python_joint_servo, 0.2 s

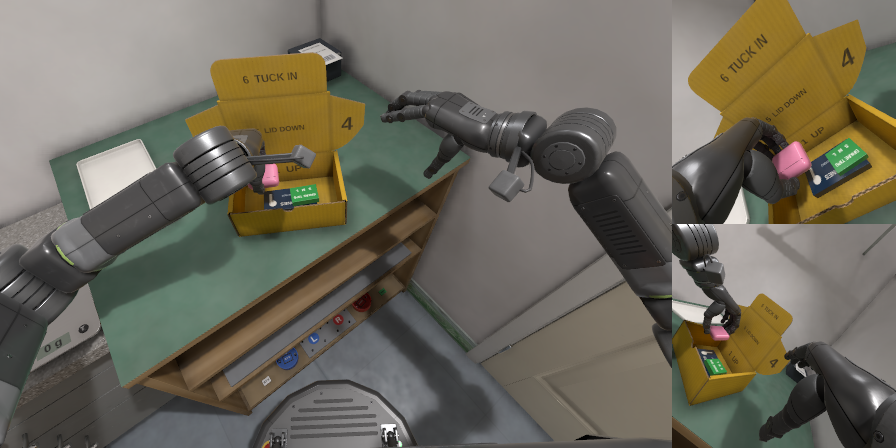R joints 34 48 -22 120 68 -48 -4, 492 -152 1016, 40 41 -82, 57 59 57, 96, tips 15 -12 123, 21 106 124, 4 106 125, -12 107 122, -28 104 102. L joints 55 33 -57 120 17 -95 65, 506 115 944, 23 3 -97, -97 -10 -23, 42, tips 15 -17 124, 21 -73 125, 4 -73 125, -13 -71 122, -27 -69 109. Torso joints 284. Base. Head -2 52. Camera 90 -17 1365, 58 -1 -82, -4 -100 -1
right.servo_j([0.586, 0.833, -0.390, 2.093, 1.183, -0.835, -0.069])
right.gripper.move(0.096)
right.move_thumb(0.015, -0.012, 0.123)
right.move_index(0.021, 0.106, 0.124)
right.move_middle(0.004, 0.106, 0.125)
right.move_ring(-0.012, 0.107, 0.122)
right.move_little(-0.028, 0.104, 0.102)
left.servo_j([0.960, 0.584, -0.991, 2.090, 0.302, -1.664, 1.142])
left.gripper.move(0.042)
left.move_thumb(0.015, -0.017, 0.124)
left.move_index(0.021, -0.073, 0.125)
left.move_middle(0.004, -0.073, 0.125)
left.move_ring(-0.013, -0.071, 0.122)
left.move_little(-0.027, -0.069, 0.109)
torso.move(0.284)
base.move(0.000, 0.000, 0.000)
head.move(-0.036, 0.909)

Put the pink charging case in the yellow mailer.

right.servo_j([0.587, 0.832, -0.391, 2.094, 1.182, -0.835, -0.068])
right.move_middle(0.004, 0.107, 0.125)
right.move_ring(-0.012, 0.107, 0.121)
right.move_little(-0.028, 0.104, 0.103)
left.servo_j([0.928, 0.547, -0.998, 2.005, 0.327, -1.628, 1.133])
left.gripper.move(0.027)
left.move_thumb(0.013, -0.029, 0.122)
left.move_index(0.021, -0.068, 0.125)
left.move_middle(0.004, -0.068, 0.124)
left.move_ring(-0.013, -0.069, 0.121)
